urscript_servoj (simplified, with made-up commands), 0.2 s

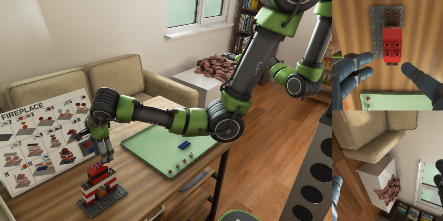R joints 25 -5 115 0 -89 -13, 538 -409 270, 83 -23 -50, 51 -4 86, 126, tips 0 -75 146, 12 74 147, -12 74 147. L joints 44 8 95 28 -78 130, 452 520 187, -4 1 -100, 99 -9 -4, 38, tips 0 28 145, 12 -28 146, -12 -28 146. Torso joints 747. Base. Camera -146 858 751, 58 -64 -50, -72 -69 4
right: servoj([0.4328, -0.0958, 2.0137, -0.0015, -1.5614, -0.2269])
right: rq_move(0)
right: set_thumb([0.000, -0.075, 0.146])
right: set_index([0.012, 0.074, 0.147])
right: set_middle([-0.012, 0.074, 0.147])
left: servoj([0.7739, 0.1400, 1.6590, 0.4920, -1.3574, 2.2724])
left: rq_move(177)
left: set_thumb([0.000, 0.028, 0.145])
left: set_index([0.012, -0.028, 0.146])
left: set_middle([-0.012, -0.028, 0.146])
set_torso([0.747])
set_base([0.000, 0.000, 0.0000])

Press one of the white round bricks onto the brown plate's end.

left: servoj([0.7101, 0.0336, 1.7617, 0.5624, -1.4478, 2.1290])
left: rq_move(192)
left: set_thumb([0.000, 0.025, 0.145])
left: set_index([0.012, -0.024, 0.146])
left: set_middle([-0.012, -0.023, 0.146])
set_base([0.000, 0.000, 0.0001])
